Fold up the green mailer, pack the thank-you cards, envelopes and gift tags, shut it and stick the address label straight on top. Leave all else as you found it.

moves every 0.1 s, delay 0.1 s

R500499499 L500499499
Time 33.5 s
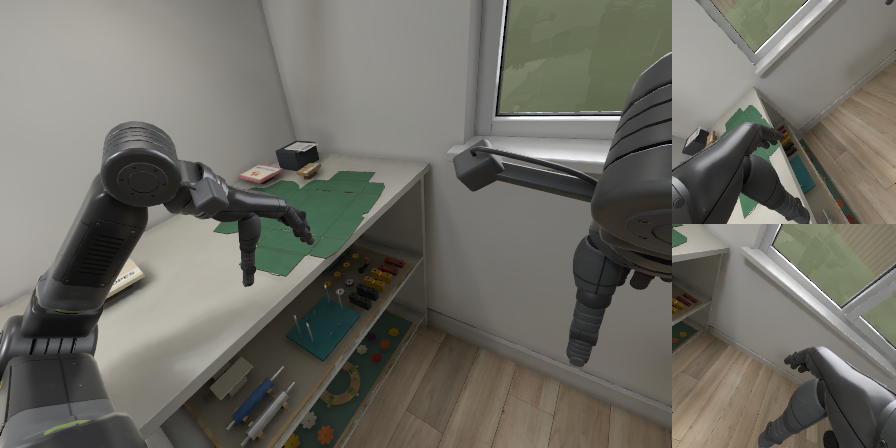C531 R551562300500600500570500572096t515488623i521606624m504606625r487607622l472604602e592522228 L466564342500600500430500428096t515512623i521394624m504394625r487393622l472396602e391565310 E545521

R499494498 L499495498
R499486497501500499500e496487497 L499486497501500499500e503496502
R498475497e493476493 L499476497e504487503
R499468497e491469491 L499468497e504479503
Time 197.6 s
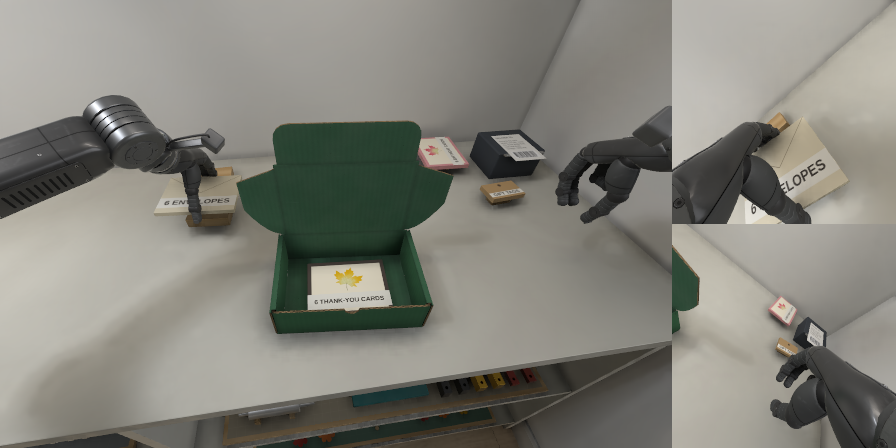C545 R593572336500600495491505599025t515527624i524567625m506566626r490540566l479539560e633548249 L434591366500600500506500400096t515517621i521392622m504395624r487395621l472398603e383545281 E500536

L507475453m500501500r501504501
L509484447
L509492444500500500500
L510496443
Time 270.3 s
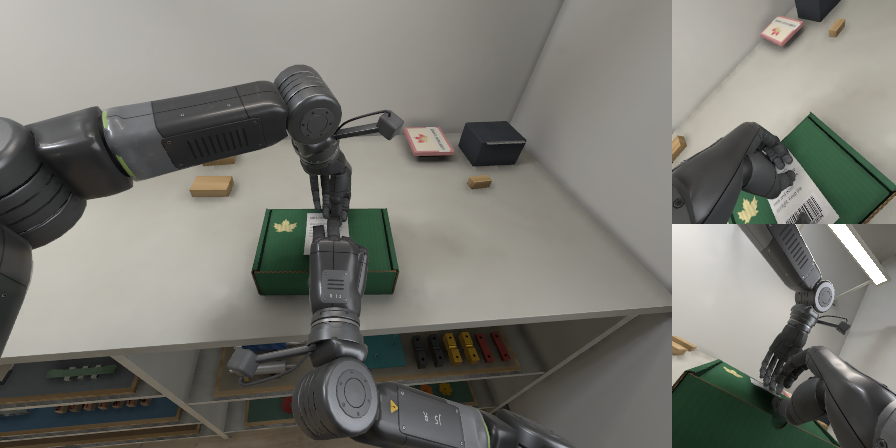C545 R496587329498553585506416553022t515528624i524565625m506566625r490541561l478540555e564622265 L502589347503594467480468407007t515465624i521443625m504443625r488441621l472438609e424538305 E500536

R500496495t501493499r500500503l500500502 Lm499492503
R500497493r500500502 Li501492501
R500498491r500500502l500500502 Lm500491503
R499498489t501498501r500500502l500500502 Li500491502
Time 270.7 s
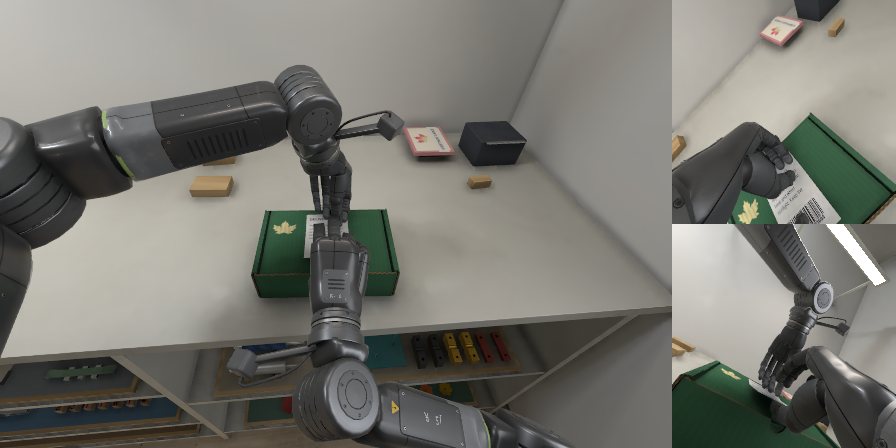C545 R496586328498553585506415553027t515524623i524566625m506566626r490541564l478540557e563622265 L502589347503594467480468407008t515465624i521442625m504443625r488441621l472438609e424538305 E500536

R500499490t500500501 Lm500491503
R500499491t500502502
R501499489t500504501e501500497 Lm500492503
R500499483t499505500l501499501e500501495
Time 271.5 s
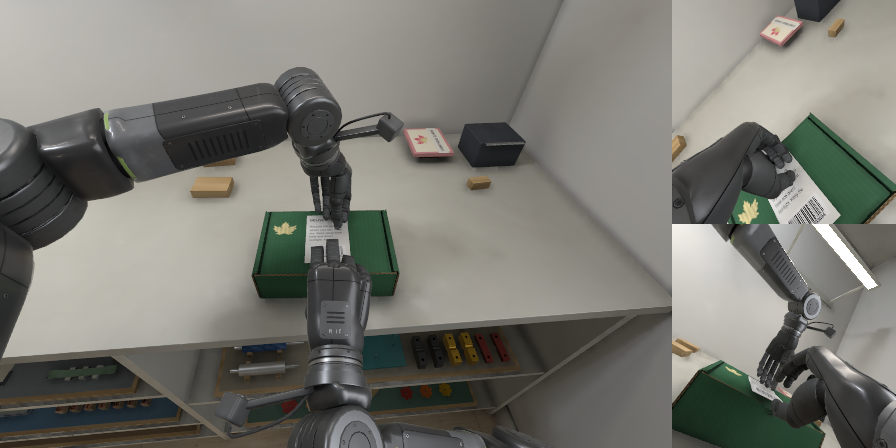C545 R496586317497553585506416553023t515527624i524566625m506566626r490541566l479539560e562624261 L502589348504594467480468407010t515465624i521441625m504441625r488441621l472438609e424538305 E500536

hold
R500499500 Lm499492503
hold
hold
hold
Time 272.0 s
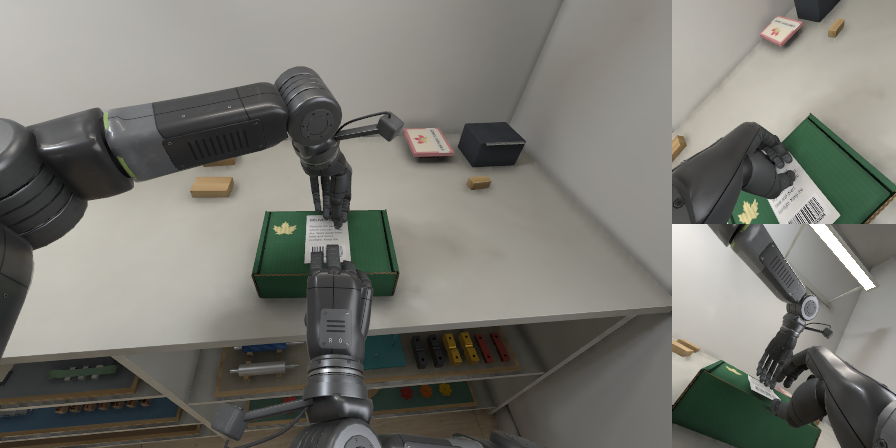C545 R496586315497553585506416553023t515528624i524566625m506566626r490541566l479539560e562625260 L502589348504594467480468407009t515465624i521441626m504441625r488441621l472438609e424538305 E500536

R500500500
R500501501
Li501494501m500492504
hold
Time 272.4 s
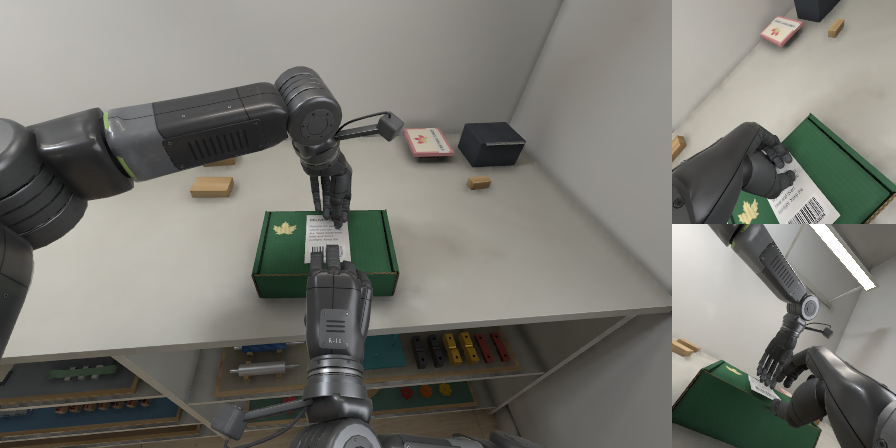C545 R496586316498553585506416553023t515528624i524566625m506566626r490541566l479539560e562625260 L502589348504594467480468407010t515465624i521441626m504441625r488441621l472438609e424538305 E500536

hold
hold
R501509495500497498500t500505500i500497501m500495500
R501519490499495497500
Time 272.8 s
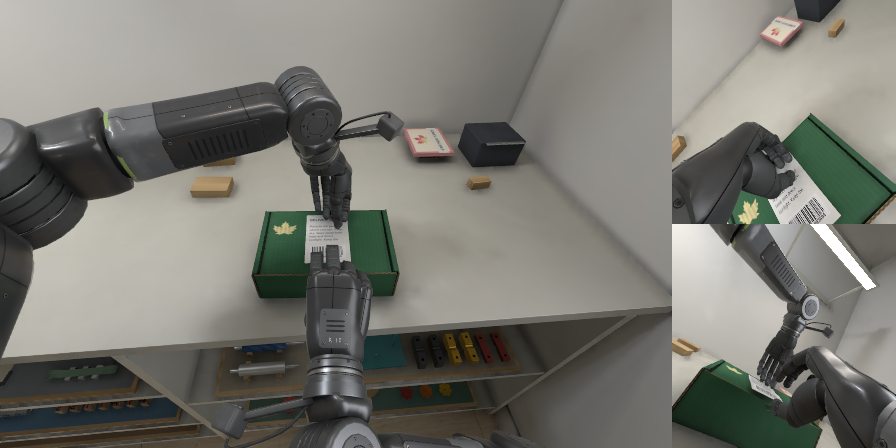C545 R496586316498553585506416553023t515528624i524566625m506566626r490541566l479539560e562625260 L502589348503594467480468407010t515465624i521440625m504441625r488441621l472438609e424538305 E500536

R502526487498494496500i500495500 Lm499491503
R502525488498494496500t500504499i499497499m500497499l500500499
R502522494498496496500t500501500m500499500l500501500e520499494
R501520501499497498500l500501500e515498498 Li500496501
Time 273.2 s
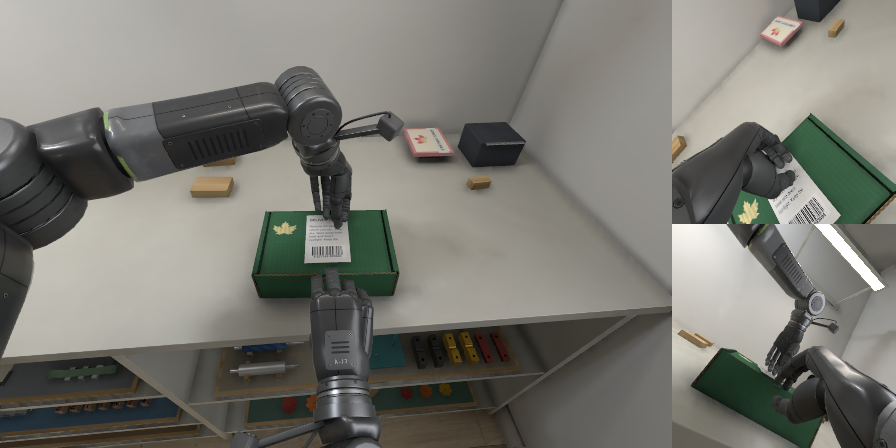C545 R496596311494555583497417555012t515534624i524561625m506560625r490541566l479539559e572625254 L502589348503594467480468407010t515465624i521440625m504441625r488441621l472438609e424538305 E500536

R500516508l500500501e510497502
R500512510l500499500
R500506510 L499504499
R500502509 L499504498
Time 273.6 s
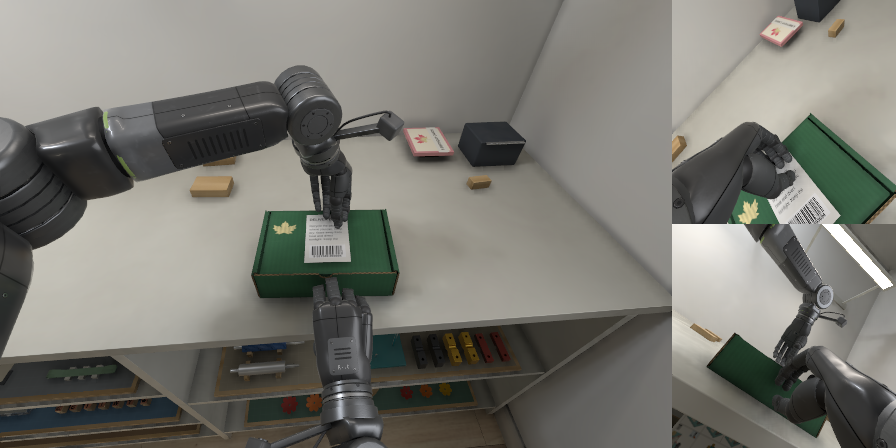C545 R496601313493556583495417555012t515533624i523561625m506560626r490541566l479539560e574625255 L502589348503594467480468407010t515465624i521440625m504441625r488441621l472438609e424538305 E500536

L499504493499499500500i501497501
Rm500501500 L500504487m500491503
R500500502 L500505480499499500500m500493503
Rm500503501 L501506474i500500501
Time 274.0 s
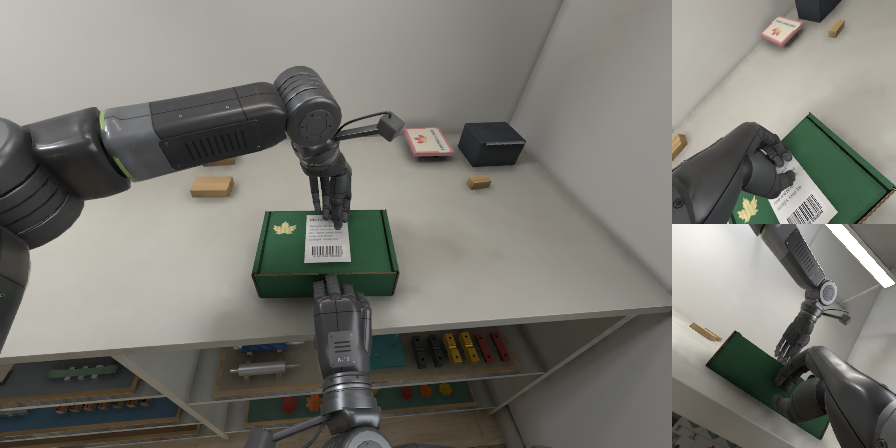C545 R496602315493555583495417555011t515533624i523561625m506558625r490541566l478539560e575624255 L502589346504594467481468407012t515465624i522438626m504438626r488441621l472438609e423538305 E500536

Rm500504501 L501505470i500501500m500495503
Rm500505501 L500505469m500496503
L500506467i500502499m500497502
Rm500506502 L500505469i499502499m500497502e493497497
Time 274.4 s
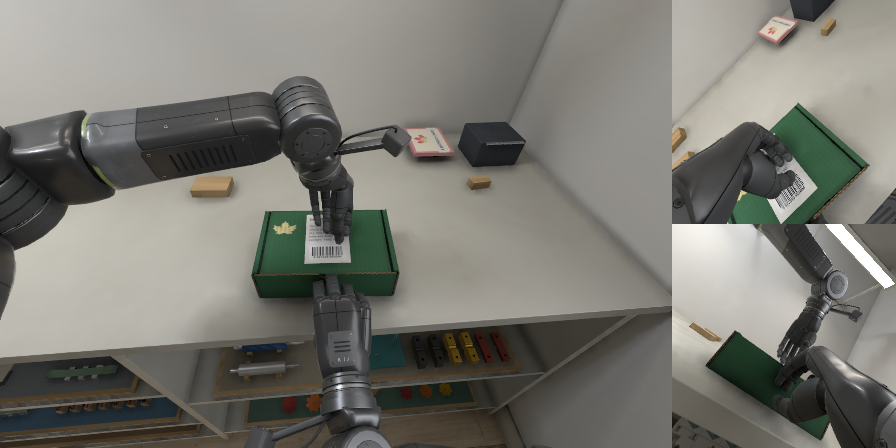C545 R496602315493555583496417555011t515533624i523561625m506558624r490541566l478539560e575624255 L502589337504595468481469407012t515466624i522439626m504438626r488441621l472438609e420537304 E500536

L500500474
Rm500507503 L500495482m500497502
L496491497m500498502
Rm501504502 L492488512m500501500
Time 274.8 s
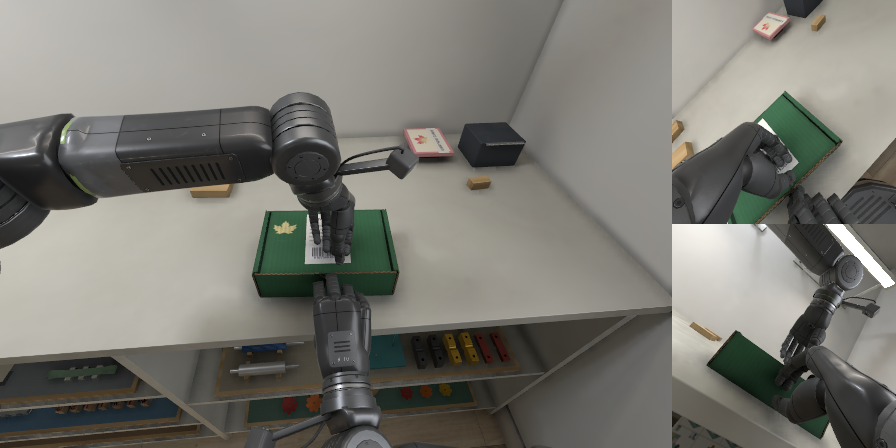C545 R496602316493556583496417555013t515533624i523561625m506561625r490541566l478539560e575624255 L502589327504594467481468407012t515466624i521441625m504437627r488441621l472438609e418536303 E500536

L485490530m500504498
Rm501501500 L481495542m500504498
Rm500500499 L478500547m500503498
Rm500499499 L480503543e500505501
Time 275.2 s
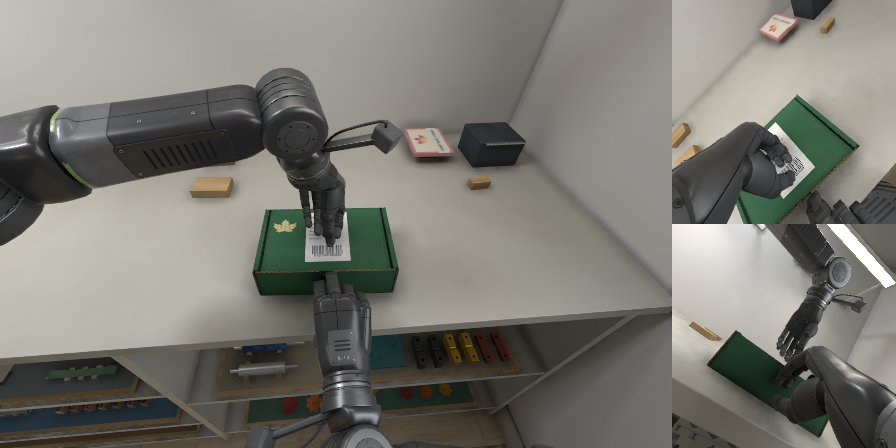C545 R496602316493556583496417555014t515533624i523561625m507564627r490541566l478539560e575624255 L497586337504594466481467407010t515466624i521441625m504440626r488441621l472438609e416536303 E500536

Rm499497499 L486508527
L494512511
L499510498
Rm500499500 L500506492
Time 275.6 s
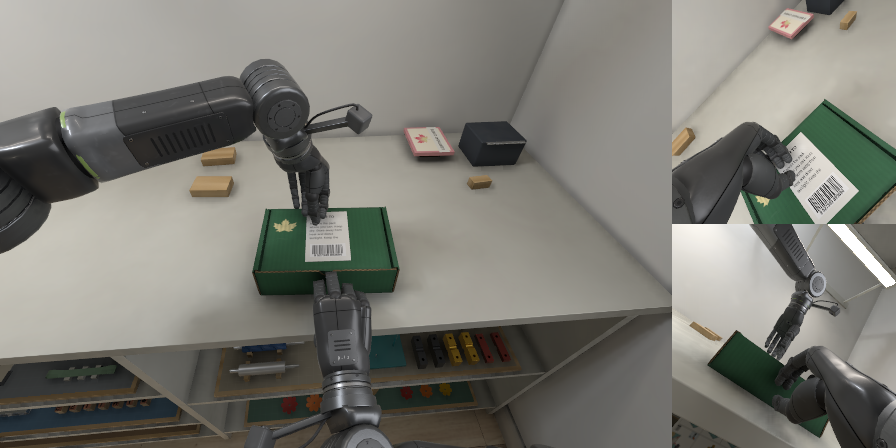C545 R496602315493556583495417556013t515533624i523561625m506562625r490541566l478539560e575624255 L492588348504594466481467407010t515466624i521441625m504441625r488441621l472438609e416538302 E500536

L500504483m500499501
L500503476
L501503471m500497502
L501502470i501498501
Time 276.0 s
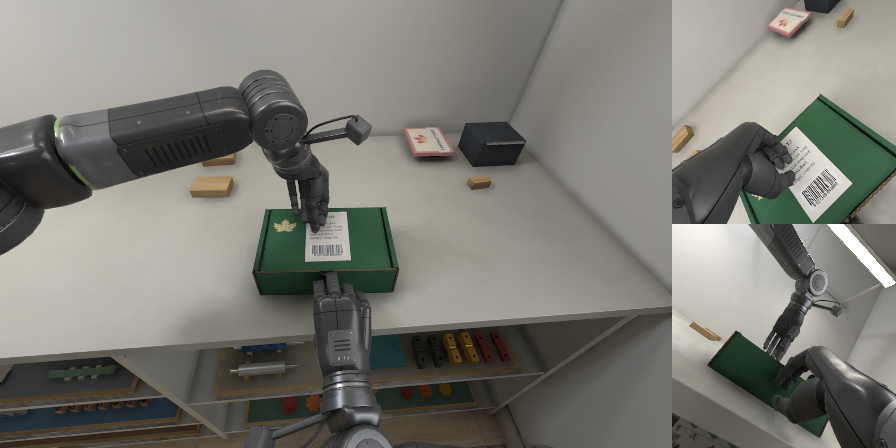C545 R496602316493556583495417556012t515533624i523561625m506561625r490541566l478539560e575624255 L492589343504594467481468407008t515466624i521442625m504443624r488441621l472438609e413538301 E500536

L501502468
L501502468m500497502e493496496
L501502468m500497502
L501502470
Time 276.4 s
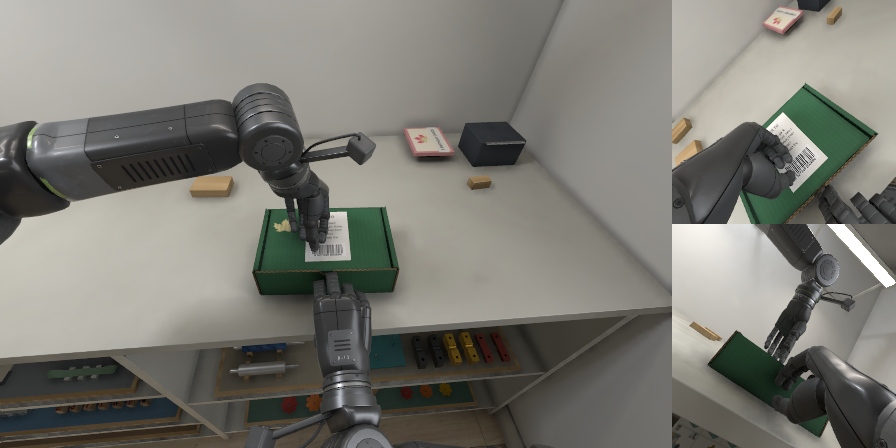C545 R496602316493556583495417556012t515533624i523561625m506561625r490541566l478539560e575624255 L492589333504594467481468407009t515466624i521441625m504442625r488441621l472438609e410538300 E500536

L500502479
L500502489
Lm499497501
hold
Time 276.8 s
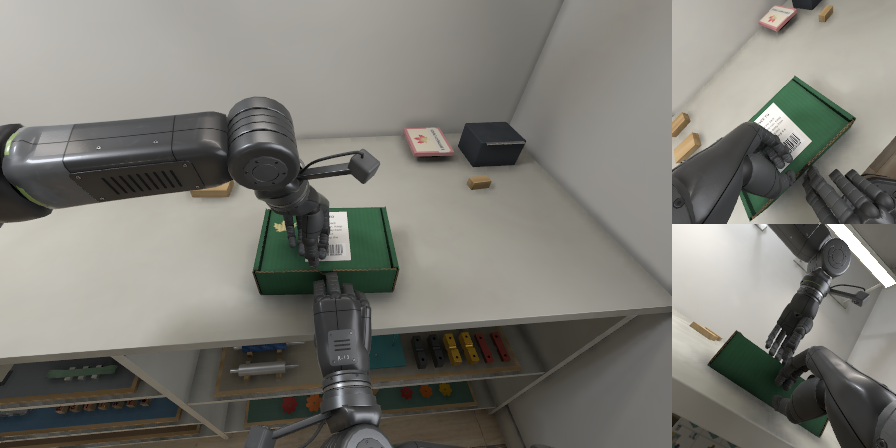C545 R496602316493556583495417556012t515533624i523561625m506561625r490541566l478539560e575624255 L492590326504594467481468407009t515466624i521441626m504441625r488441621l472438609e408537299 E500536

Li499499500
hold
Lm500497501
R500499498
hold
Lm500497502
hold
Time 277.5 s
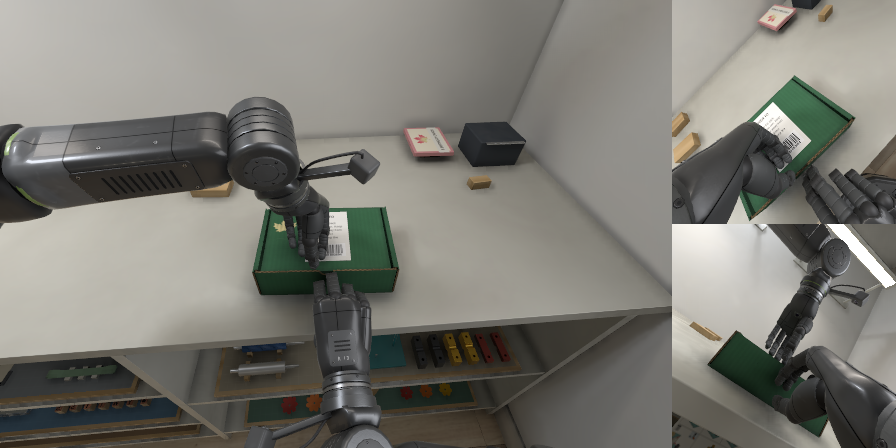C545 R496602315493556583495417556012t515533624i523561625m506561625r490541566l478539560e575624255 L492590326504594467481468407010t515466624i521441625m504441625r488441621l472438609e408537299 E500536

R500499499
Li501500501
R500498497t500494500i500506501m500506500 L500496498t500506500i501493500m500490501r500494500l500494500
R500498494t500489500i500510501m500510500 L500486497t500511500i501486500m500485501r500490500l500490500
R500497492 L495477497501500501500t500516500i500480499m500477500r500488500l501487500
R501497491 L485475495502500501500t500513500i500487500m500486499r500488500l500487500
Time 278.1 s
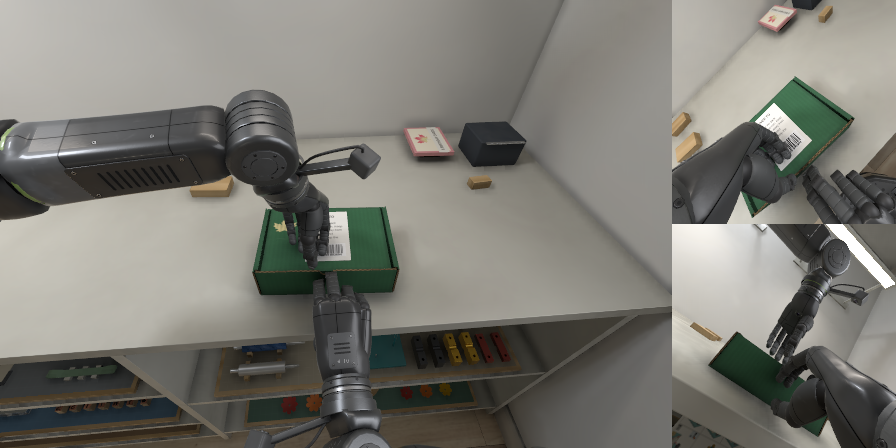C545 R496602314493556583495417556030t515524624i523569626m506569625r490541566l478539560e574625254 L491585325504594467481468407034t515476624i522428625m504426626r488431621l473429609e408535298 E500536

R501496490 L471479493504501501500i499495500m500496499r500491500
R500497490 L460482491505502501500m500502500e463494476
R499497490 L454484490506503502500i500501500m500503500e460494471
R499497491 L452484490507503502500
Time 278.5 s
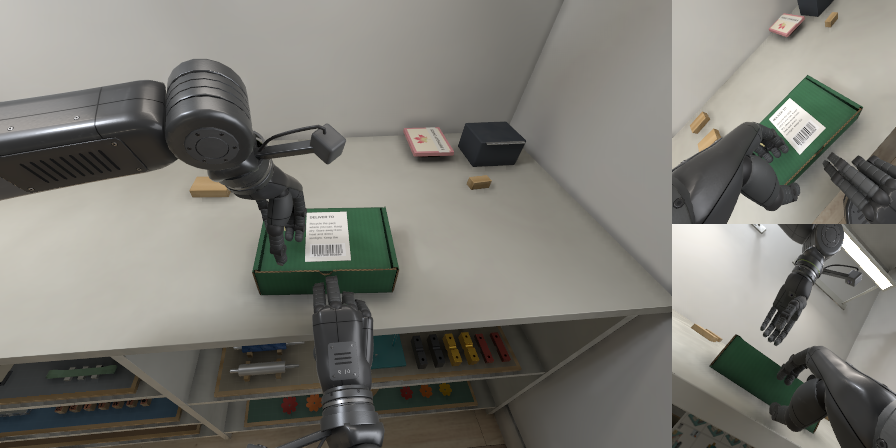C545 R496601310493556583495417556033t515522624i523571626m506571625r490541566l478539560e574625253 L478578323502596473480474406046t515484624i521422625m504422625r488423621l472420609e396532291 E500536

R498495490 L452485490507502502500
R495493488500499500500 L453484490507502502500
R491491486500498500500 L453485489506503503500
R489490486500497500500e488502502 L452484489506503503500
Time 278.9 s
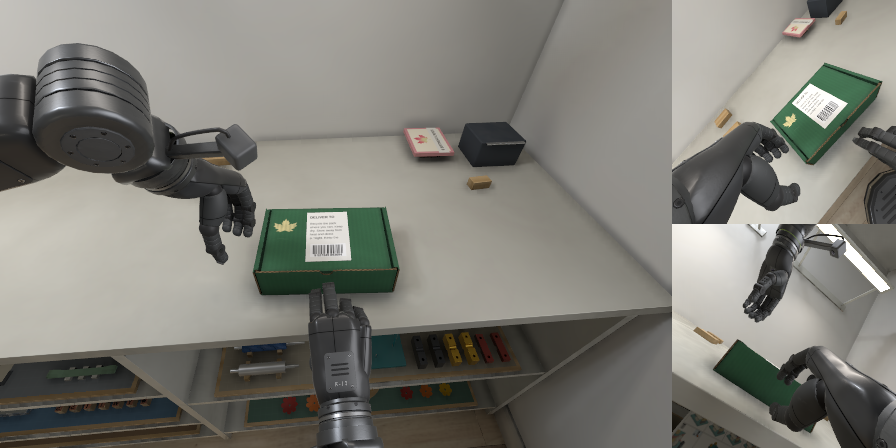C545 R495599307492556583495417556033t515522624i523571626m506571625r490541566l478539560e572626252 L461574321499598481478481404046t515484624i521422625m504422625r488422621l472420609e385533281 E500536

R491492489 L462488491505502502500
R496495494500499500500 L479493495
hold
hold
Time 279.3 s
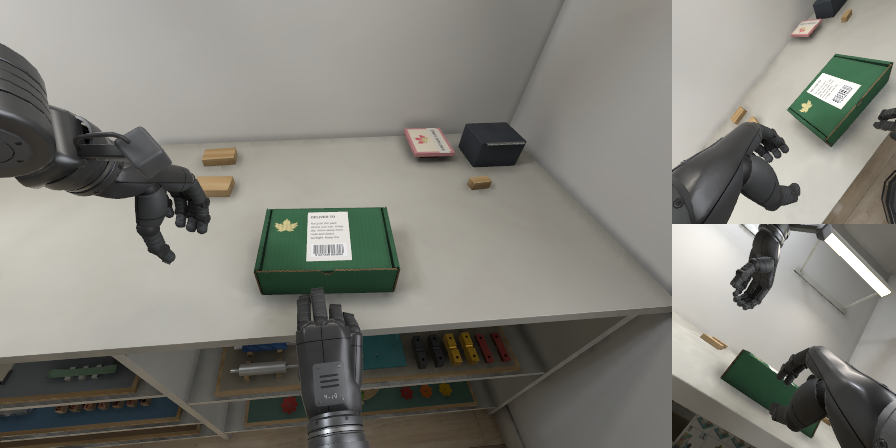C545 R492597304491556582493417555033t515522624i523571626m506571625r490541566l478539560e569627252 L449570318497599487476486404046t515484624i521422625m504422625r488422621l472420609e375535268 E500536

hold
L501499500
hold
L501499500
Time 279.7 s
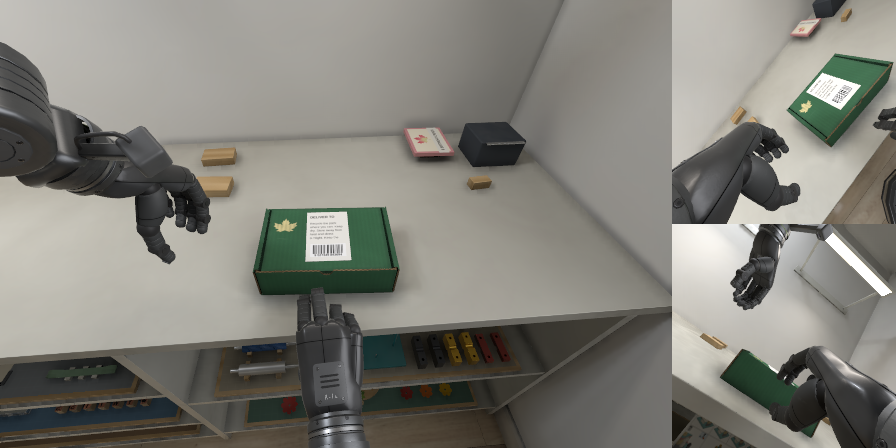C545 R492597304491556582493417556033t515522624i523571626m506571625r490541566l478539560e569627252 L449570318497599486476486404046t515484624i521422625m504422625r488422621l472420609e375535268 E500536

hold
L502499501
hold
hold
hold
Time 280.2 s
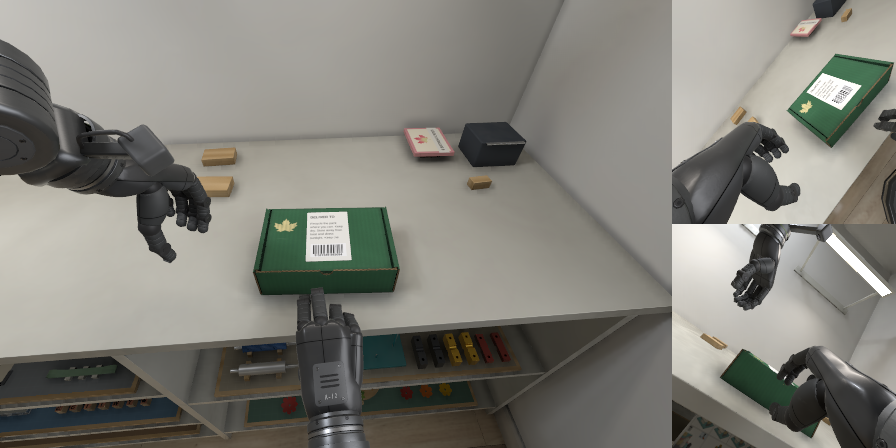C545 R492597304491556582493417556033t515522624i523571626m506571625r490541566l478539560e569627252 L449570319497599486476486404046t515484624i521422625m504422625r488422621l472420609e375535269 E500536

hold
hold
hold
hold
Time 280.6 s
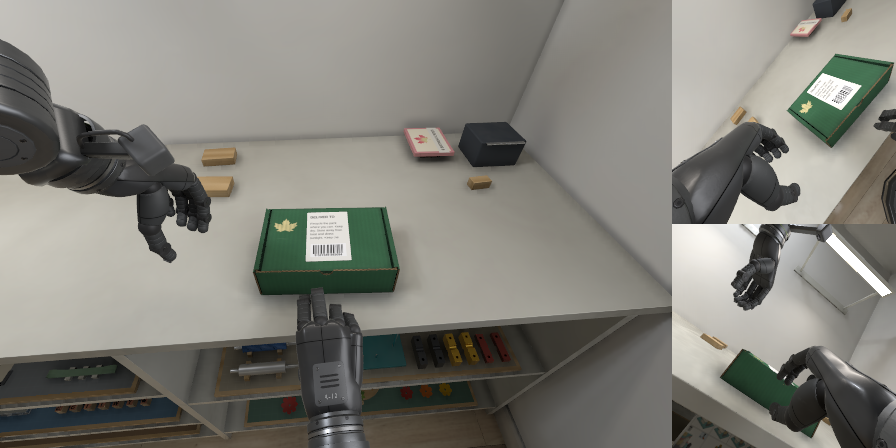C545 R492597304491556582493417556033t515522624i523571626m506571625r490541566l478539560e569627252 L449570319497599486476486404046t515484624i521422625m504422625r488422621l472420609e375535269 E500536

hold
hold
hold
hold
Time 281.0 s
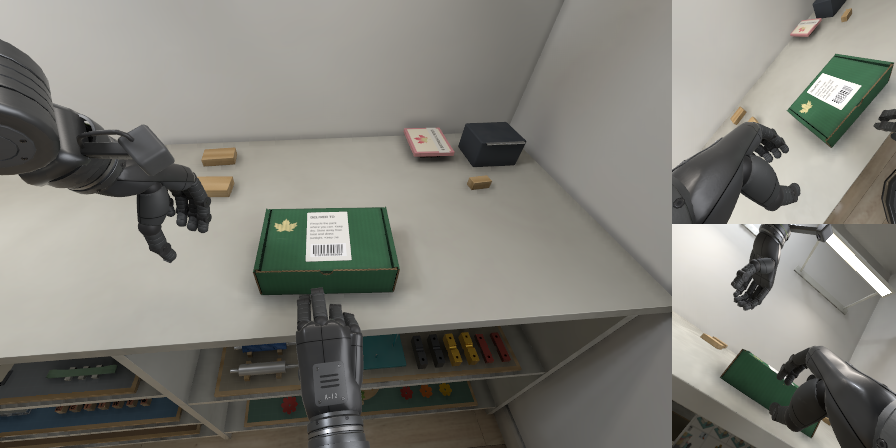C545 R492597304491556582493417556033t515522624i523571626m506571625r490541566l478539560e569627252 L449570319497599486476486404046t515484624i521422625m504422625r488422621l472420609e375535269 E500536

done
